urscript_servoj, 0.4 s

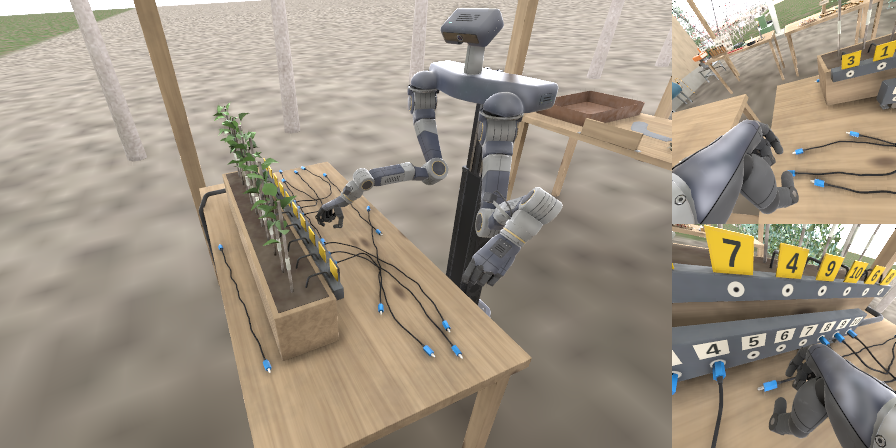R joints -68 43 74 78 -54 -50 54, 587 -54 63, 28 28 -92, 71 -70 0, 20, tips 16 22 106, 17 71 108, 7 44 74, -10 40 66, -21 39 59. L joints 56 44 6 84 32 -104 -21, 424 543 219, 10 -28 -95, -94 -34 0, 16, tips 17 -25 107, 17 -68 107, 7 -44 74, -10 -40 66, -21 -39 59. Torso joints 687. Base. Camera 990 1062 854, -30 -78 -55, -92 39 -5
servoj([-1.1811, 0.7554, 1.3000, 1.3577, -0.9452, -0.8759, 0.9445]) # right
rq_move(202) # right
set_thumb([0.016, 0.022, 0.106]) # right
set_index([0.017, 0.071, 0.108]) # right
set_middle([0.007, 0.044, 0.074]) # right
set_ring([-0.010, 0.040, 0.066]) # right
set_little([-0.021, 0.039, 0.059]) # right
servoj([0.9826, 0.7603, 0.1011, 1.4650, 0.5653, -1.8135, -0.3649]) # left
rq_move(213) # left
set_thumb([0.017, -0.025, 0.107]) # left
set_index([0.017, -0.068, 0.107]) # left
set_middle([0.007, -0.044, 0.074]) # left
set_ring([-0.010, -0.040, 0.066]) # left
set_little([-0.021, -0.039, 0.059]) # left
set_torso([0.687])
set_base([0.000, 0.000, 0.0000])

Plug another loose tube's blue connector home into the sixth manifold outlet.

servoj([-1.1817, 0.7347, 1.3038, 1.3272, -0.9420, -0.8443, 0.9694]) # right
rq_move(201) # right
set_thumb([0.016, 0.022, 0.107]) # right
set_index([0.016, 0.072, 0.108]) # right
set_thumb([0.017, -0.026, 0.107]) # left
set_ring([-0.010, -0.041, 0.065]) # left
set_base([0.000, 0.000, 0.0003])
